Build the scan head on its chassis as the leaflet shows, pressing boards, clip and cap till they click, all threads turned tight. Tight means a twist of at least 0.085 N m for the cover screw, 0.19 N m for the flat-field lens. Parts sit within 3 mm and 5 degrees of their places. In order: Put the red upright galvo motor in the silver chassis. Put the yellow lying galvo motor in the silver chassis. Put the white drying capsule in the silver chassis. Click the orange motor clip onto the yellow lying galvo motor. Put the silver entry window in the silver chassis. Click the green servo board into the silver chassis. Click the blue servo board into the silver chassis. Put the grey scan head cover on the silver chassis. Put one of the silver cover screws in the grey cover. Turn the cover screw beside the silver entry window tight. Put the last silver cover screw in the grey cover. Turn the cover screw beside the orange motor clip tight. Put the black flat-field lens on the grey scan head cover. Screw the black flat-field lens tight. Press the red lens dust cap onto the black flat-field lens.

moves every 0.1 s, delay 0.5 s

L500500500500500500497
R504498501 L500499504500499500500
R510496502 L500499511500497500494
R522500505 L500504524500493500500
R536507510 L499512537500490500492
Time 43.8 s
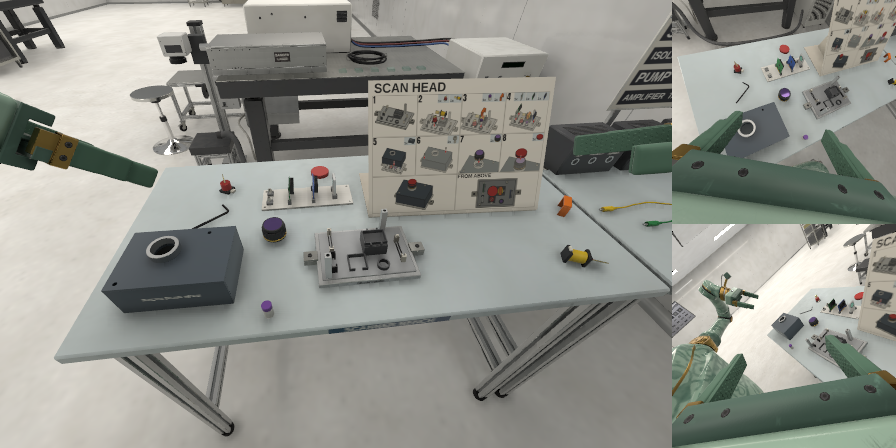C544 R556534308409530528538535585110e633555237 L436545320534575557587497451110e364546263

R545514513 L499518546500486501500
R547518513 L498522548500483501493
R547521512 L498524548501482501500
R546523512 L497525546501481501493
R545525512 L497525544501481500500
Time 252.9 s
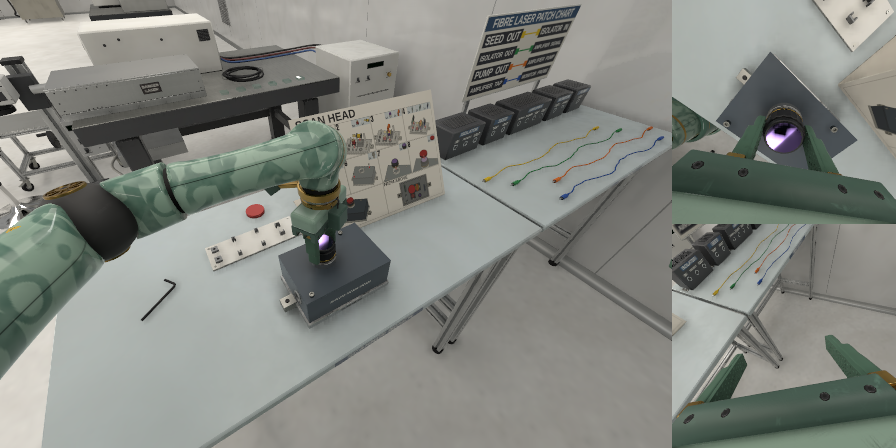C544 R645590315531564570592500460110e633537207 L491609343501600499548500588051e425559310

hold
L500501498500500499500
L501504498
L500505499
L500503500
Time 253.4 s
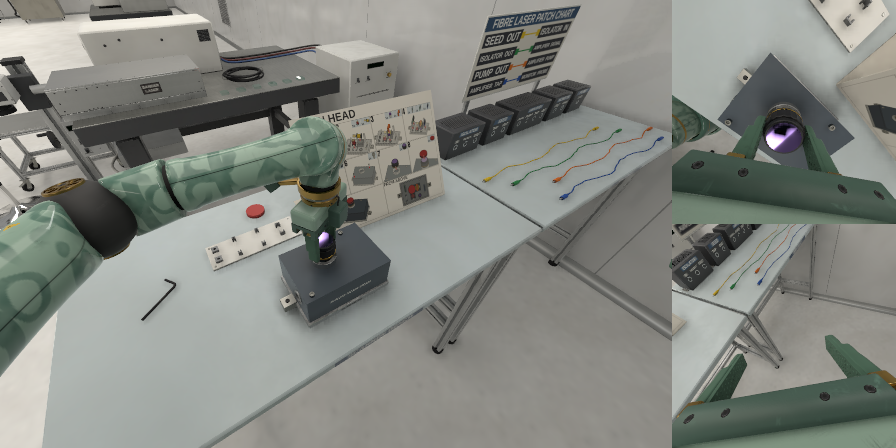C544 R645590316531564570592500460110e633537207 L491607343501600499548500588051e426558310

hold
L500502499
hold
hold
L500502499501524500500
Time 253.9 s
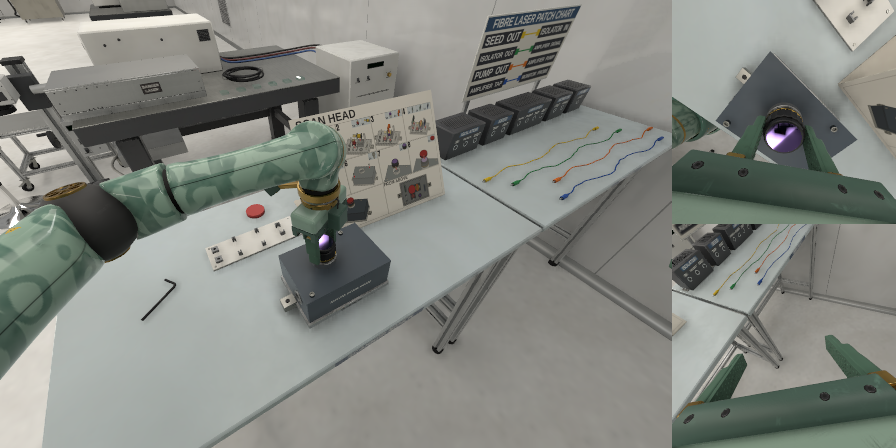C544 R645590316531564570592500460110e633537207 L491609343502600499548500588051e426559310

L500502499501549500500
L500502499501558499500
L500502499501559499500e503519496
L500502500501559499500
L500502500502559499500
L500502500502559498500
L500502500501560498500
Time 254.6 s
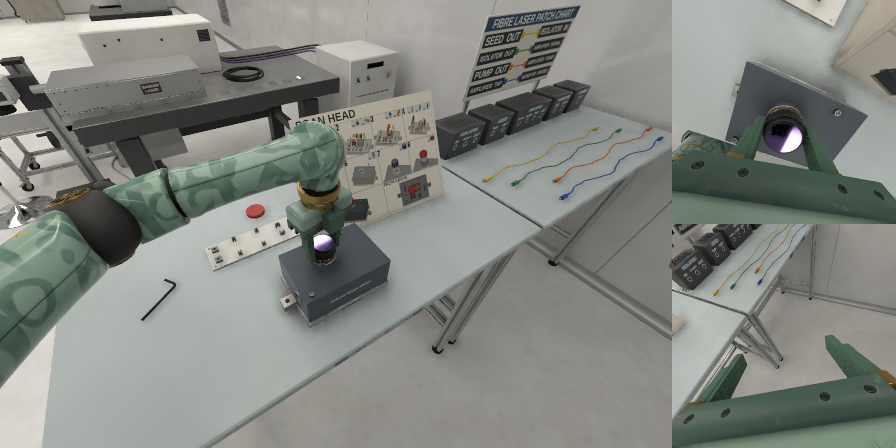C544 R645590316531564570592500460110e633537207 L491609343501600499587500548051e426562309

L500502500500560499500
L500502500500559499500e508518493
L500502500500559499500
L500502500501555499500
L500502500501535499500
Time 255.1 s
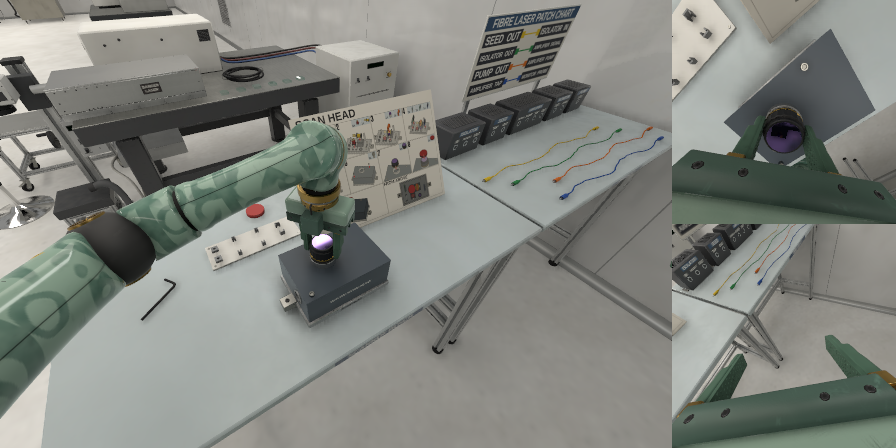C544 R645590315531564570592500460110e633537207 L491609343501600500583499444051e428569308

hold
hold
hold
L500500500
L500498500
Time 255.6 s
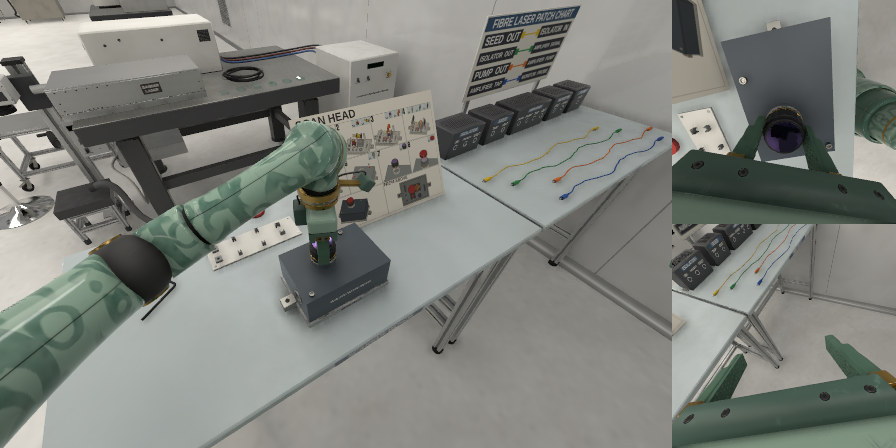C544 R645590316531564570592500460110e633537207 L491609343501600499503499400051e432576305

L500497500
L500496500
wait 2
L500497500
L500499500500501500514
hold
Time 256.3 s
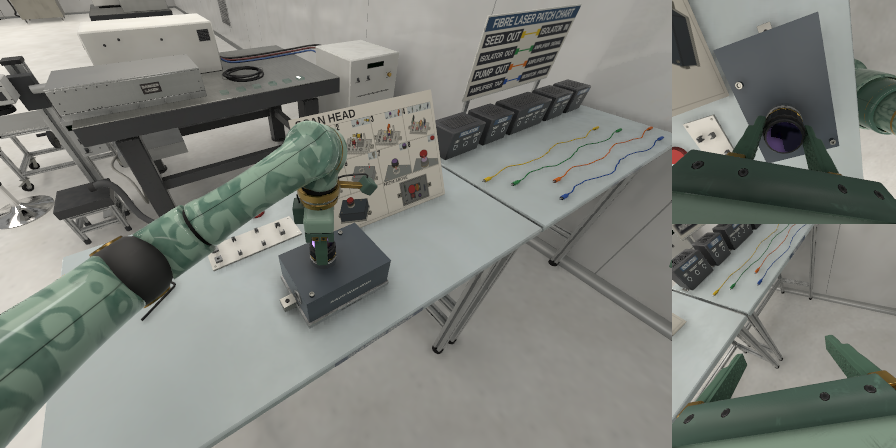C544 R645590315531564570592500460110e633537207 L491609343501600499502499400051e432576305

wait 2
L500501499500496500500
L500500499500476500500
L500500499500454500500
L500500500499444500500e494490504
L500500500499443500500
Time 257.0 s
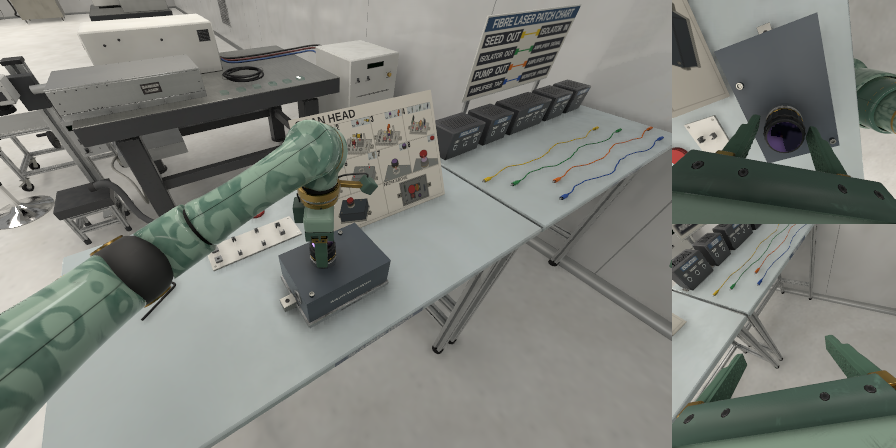C544 R645590315531564570592500460110e633537207 L491609343501600499501499400065e432576305

L500499500499443500500
L500499499499443500500
L499500499499442500500
L499500499499442500500
L500499500499443500500e496490502
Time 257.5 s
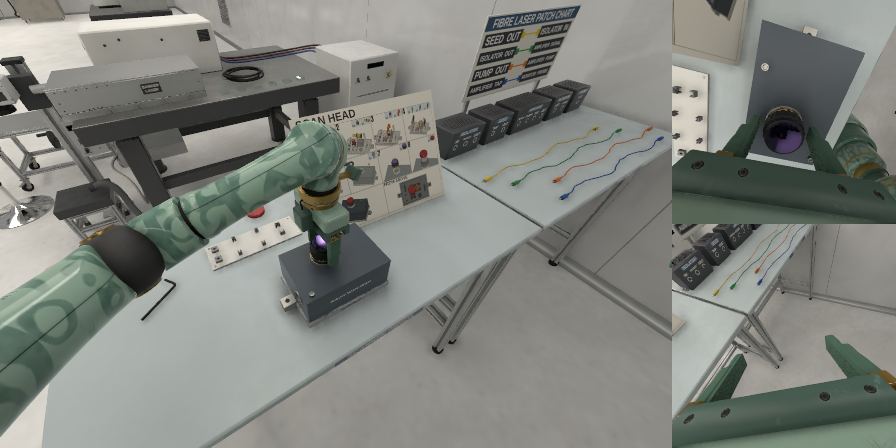C544 R645590315531564570592500460110e633537207 L491609343501600499571499430065e429571307

L500499500499443500500
L500499499499443500500
L500500499499443501500
L500499500499442501500
L500499500499442500500
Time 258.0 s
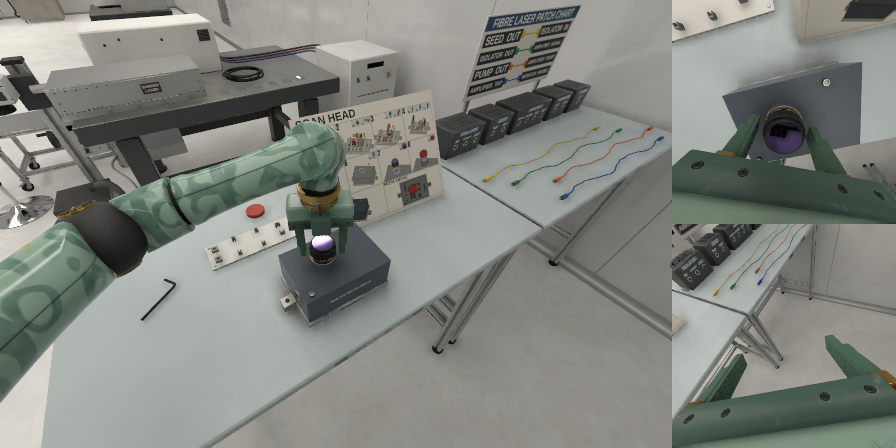C544 R645590315531564570592500460110e633537207 L491609343502600499596498529065e426564309

L499499499499443500500
L499500499499443500500
L500500500499443500500
L500499500499443500500
L500499499499442500500
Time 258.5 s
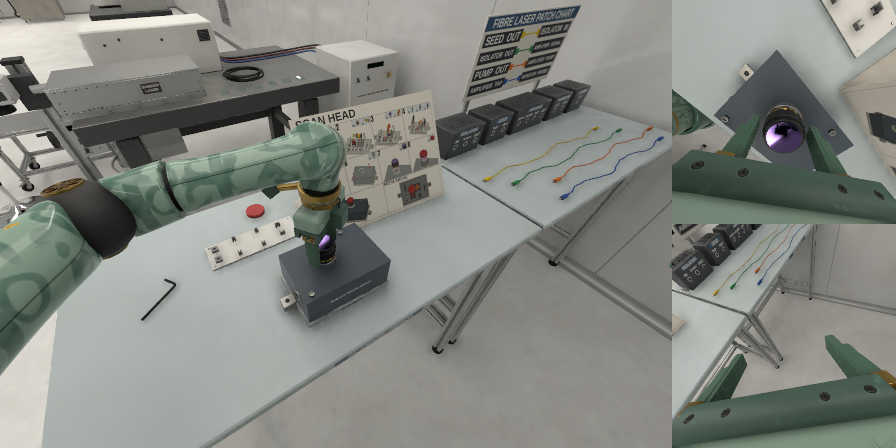C544 R645590315531564570592500460110e633537207 L491609343502600500519500598065e425556310

L500499499499442500500e500490501
L500499500499443500500
L499500500499443501500
L499500499499443500500
L500499499499442500500
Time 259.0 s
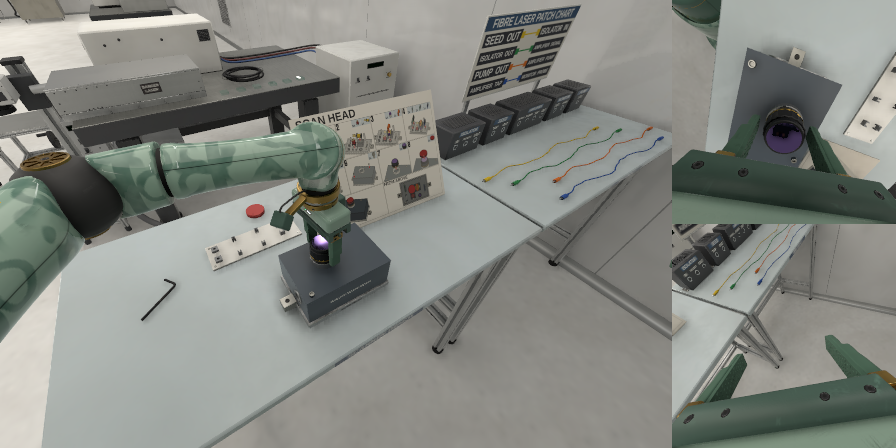C544 R645590315531564570592500460110e633537207 L491609343502600500423502564065e424549311

L500499500499442500500
L500499500499447500500
L500499499499467500500
L499499499500488500460
L500500499500498500460
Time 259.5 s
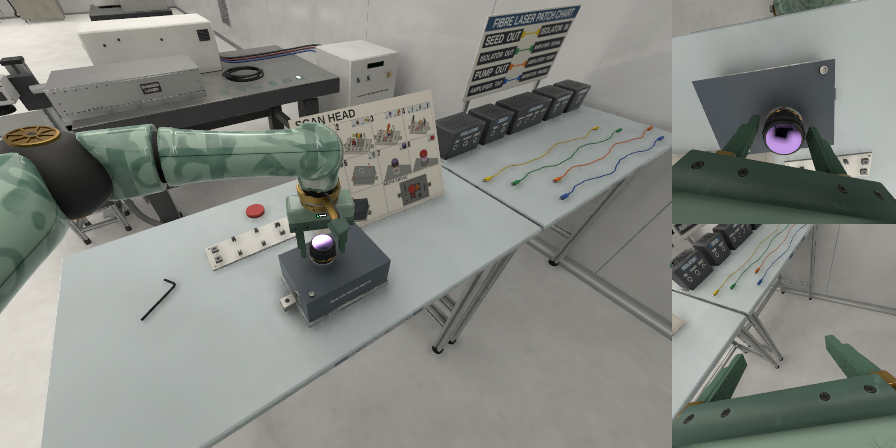C544 R645590315531564570592500460110e633537207 L491609343502600500407501462065e425542312

L499500499500501500460
L499500499500501500490
L499500499500500500490
L499500499500500500490
hold
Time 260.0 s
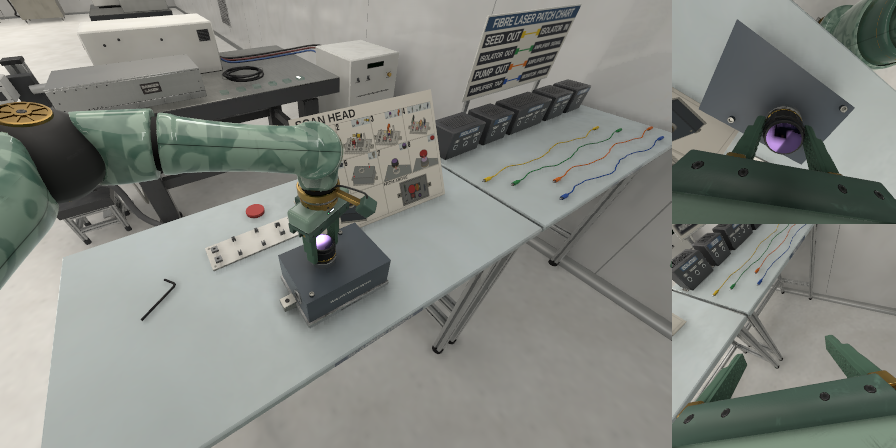C544 R645590315531564570592500460110e633537207 L491608343502600500439501421051e426538312

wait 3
L500500499500524500500
L500500499501548500500
L500500499501557500500
L500500500501558499500
L500500500501558499500
L500500500501557499500
L500500500501557498500
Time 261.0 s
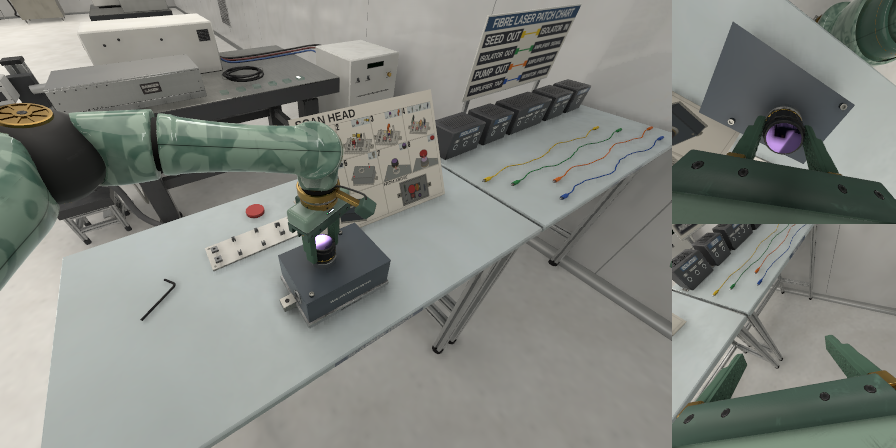C544 R645590315531564570592500460110e633537207 L491608343502600499422501438051e426540312

L501499500501557498500
L501499500501557498500
L501499500501557498500
L501499500501557498500
L501499500501557499500
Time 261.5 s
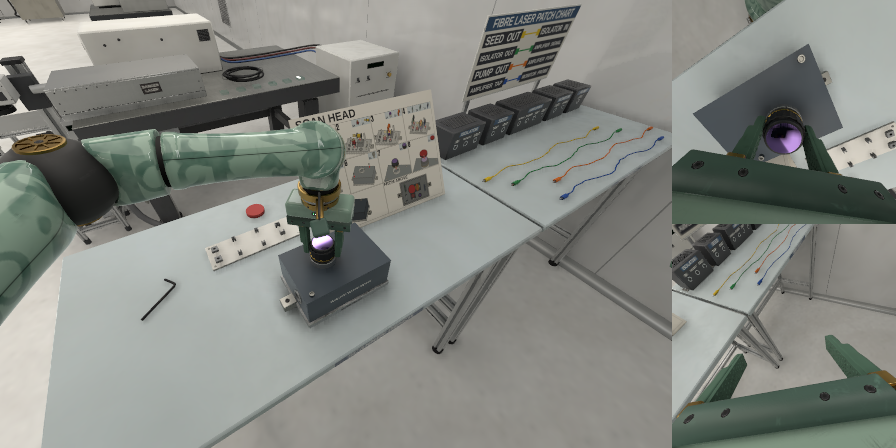C544 R645590315531564570592500460110e633537207 L491609343500600499408501539051e425548311

L501499500501557499500
L501499500501557499500
L501499500501557499500
L501499500501557499500e504516497
L501499500501557498500
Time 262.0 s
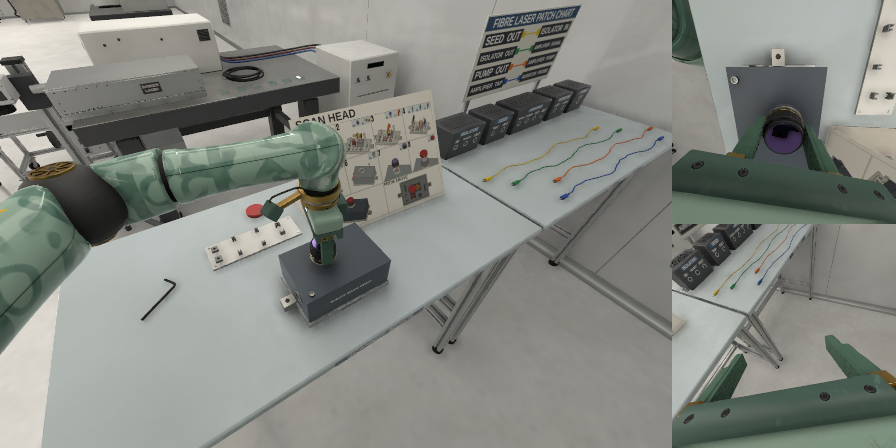C544 R645590315531564570592500460110e633537207 L491609343501600499490501599051e425555311

L501499500501557498500
L501499500501557498500
L501499500501557498500
L501498500501557498500
L501498500501557498500e504516495
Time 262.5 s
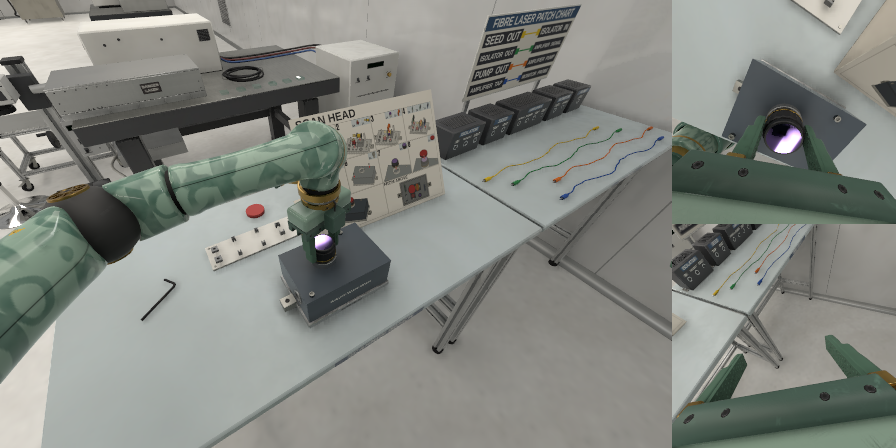C544 R645590315531564570592500460110e633537207 L491609343500600499582500557051e427562309

L501498500501557497500
L501498500501557497500
L501498500501557498500
L501498500500553499500
L501498500500533499500
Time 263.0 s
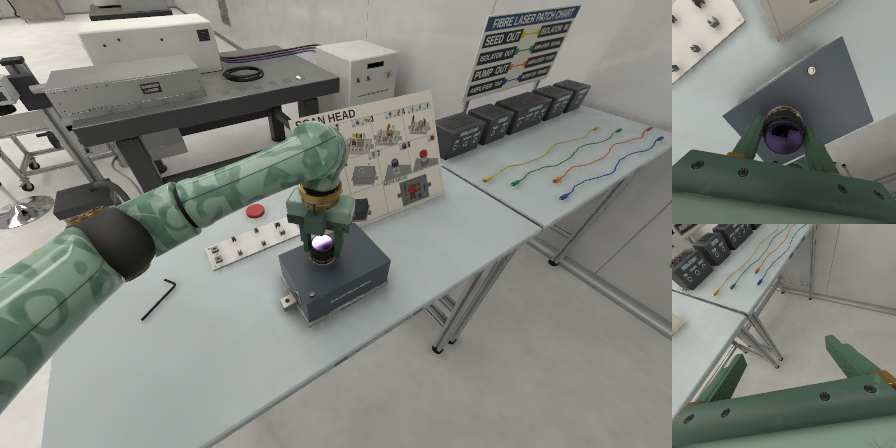C544 R645590315531564570592500460110e633537207 L491609343500600499590500455051e429569308

L501498500500512499514
hold
hold
hold
L499500500500496500500
